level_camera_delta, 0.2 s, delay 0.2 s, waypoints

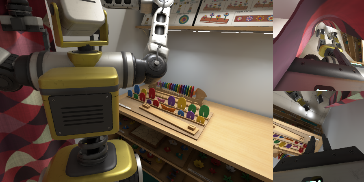R -189 92 722, -2 100 1, -100 -2 1, 24. L -394 87 555, 0 100 0, 98 0 22, 110. Base. Camera 520, 1 38 92, 100 -3 0

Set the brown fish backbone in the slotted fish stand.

R590560560502550505501 L500500500500500500500 B499500500
